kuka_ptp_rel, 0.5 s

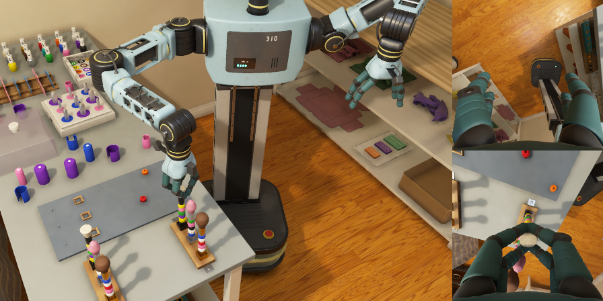R joints 92 52 -92 94 91 -90 -93, 509 -254 172, 1 0 -100, -70 71 0, 0, tips 19 -5 131, 19 6 131, -19 8 130, -19 -4 130. L joints -9 130 30 112 -47 89 -54, 386 277 362, 0 0 -100, 0 -100 0, 112, tips 19 66 131, 19 -66 131, -19 -66 131, -19 66 131. Torso joints 699. Base. Camera 1333 -246 1076, -73 10 -68, 10 99 4

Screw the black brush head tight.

R: PTP_REL {A1 2.16, A2 -0.21, A3 -1.92, A4 -0.03, A5 1.21, A6 -0.01, A7 56.22}
L: PTP_REL {A1 0.13, A2 0.34, A3 0.38, A4 -0.73, A5 0.50, A6 0.68, A7 -0.25}
SET_torso({t1 -5.2})
